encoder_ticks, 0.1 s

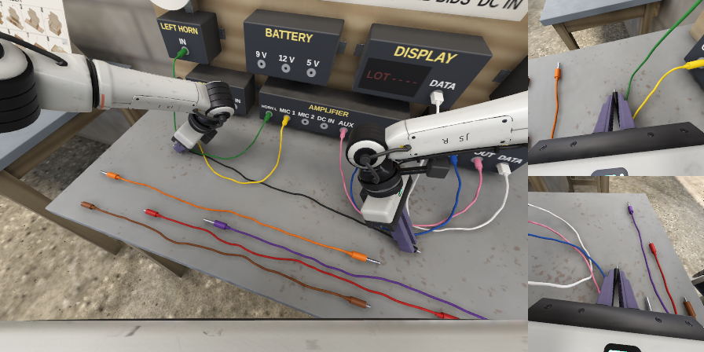R joints 100 36 -127 111 -82 97 16, 305 -310 17, -37 -53 -77, -82 57 0, 11. L joints 95 13 -123 73 -109 85 -49, 594 243 17, 26 58 -77, 91 -41 0, 12. Torso joints 319. Base. Head 0 54. Camera 143 0 479, 59 0 -80, 0 -100 0
3181,2459,604,3309,1112,3148,2226,11,3124,2199,645,2877,813,3011,1485,12,319,0,0,2048,2047,2658

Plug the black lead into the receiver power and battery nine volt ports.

3184,2459,606,3310,1115,3151,2226,0,3126,2200,646,2879,813,3011,1486,0,319,0,0,2048,2047,2658
